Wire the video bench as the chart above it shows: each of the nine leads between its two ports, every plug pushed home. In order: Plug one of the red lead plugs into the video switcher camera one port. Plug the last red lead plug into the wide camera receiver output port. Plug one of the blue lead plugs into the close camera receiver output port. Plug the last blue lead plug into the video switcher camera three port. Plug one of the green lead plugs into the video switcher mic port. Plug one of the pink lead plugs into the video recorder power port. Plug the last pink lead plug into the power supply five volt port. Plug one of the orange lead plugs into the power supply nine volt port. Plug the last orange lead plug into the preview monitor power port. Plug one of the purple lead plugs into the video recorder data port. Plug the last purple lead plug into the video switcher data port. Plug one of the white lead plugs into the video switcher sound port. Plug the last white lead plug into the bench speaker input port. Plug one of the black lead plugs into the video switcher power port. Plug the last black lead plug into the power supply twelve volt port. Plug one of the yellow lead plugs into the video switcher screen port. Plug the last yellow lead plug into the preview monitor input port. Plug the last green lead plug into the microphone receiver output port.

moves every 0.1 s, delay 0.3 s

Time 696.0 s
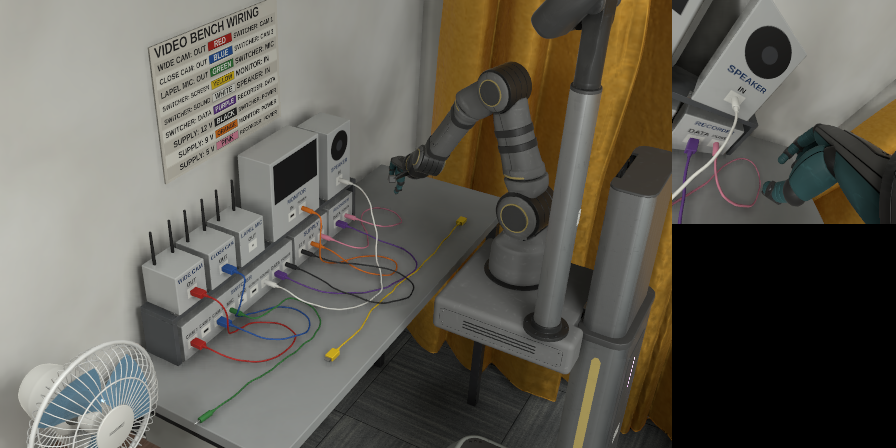C531 R538746709487595529473468591017t513518605i513559605m506537562e584649634

R530518522505485485500
R534519520505485485500
R540520517505484486500
R544520514504483486500
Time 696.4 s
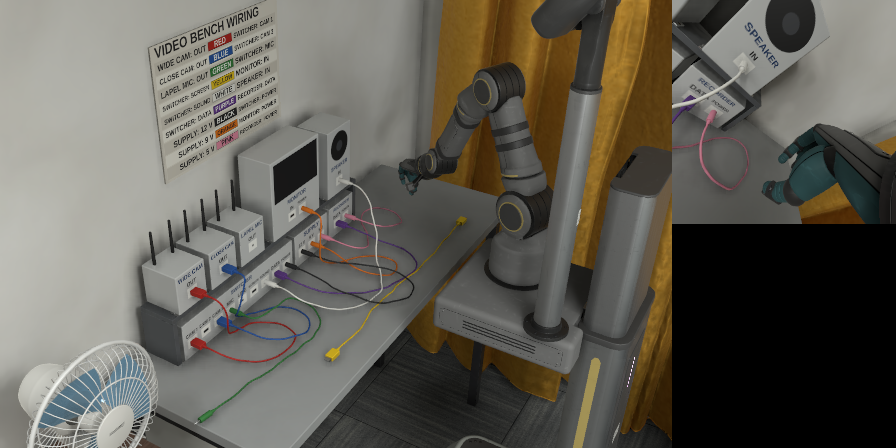C531 R548752718500594534451470582017t513518605i513560605m506537562e583652641

R548520511503483486500
R549520510503483486500
R548521509503484487500
R545521509503485488500
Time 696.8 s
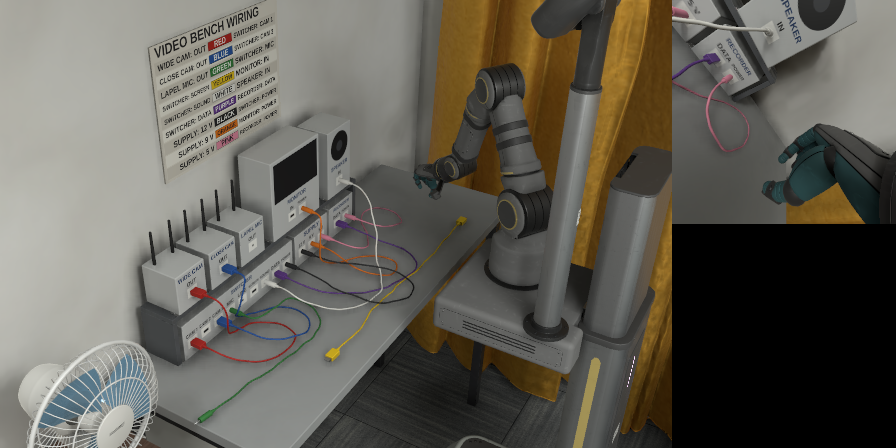C531 R562759725509591540432477569017t513518605i513560605m506537562e586655650

R537520507502487490500
R528518506502490492500
R517515504501494495500
R508511502
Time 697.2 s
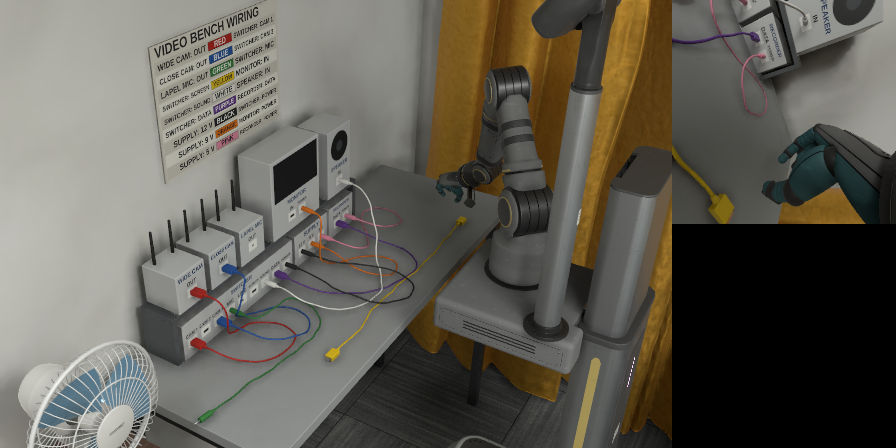C531 R579766729515588546416487553017t513518605i513560605m506537562e592659657

R502506501
hold
hold
hold
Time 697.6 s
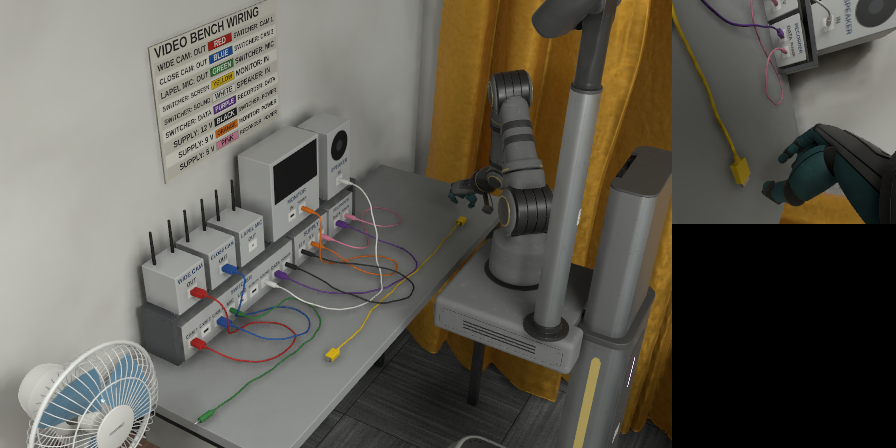C531 R587772730517586549411492545017t513518605i513560605m506537562e594663662

R499503500500501500500
R499508499500502500500
R499516499500505500500
R498522499500506500500
R498524499500506500500
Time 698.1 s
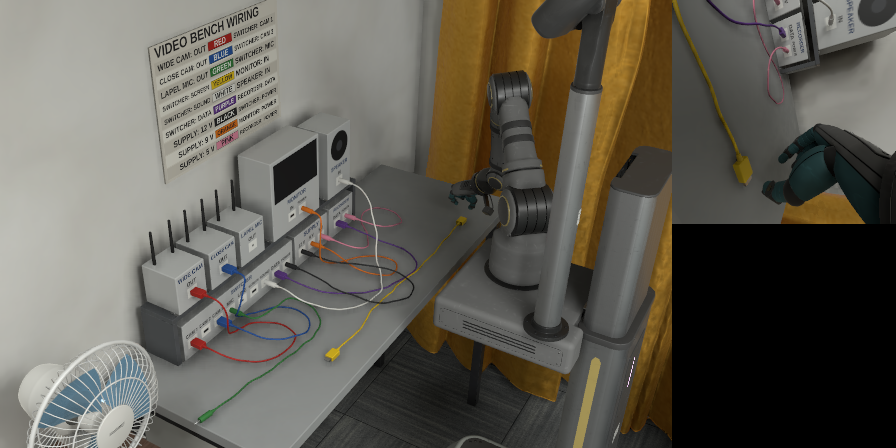C531 R587773730517586549411492545017t513518605i513560605m506537562e594664663

R498522499500505500500
R499518500
R499514500500502500500
R499509500
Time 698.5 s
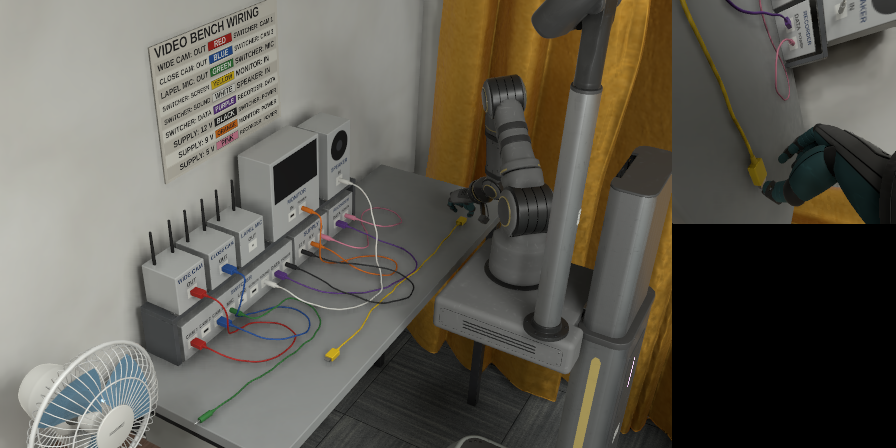C531 R586779730520586548414492550017t513518605i513560605m506537562e592668667

R499506500
hold
hold
hold
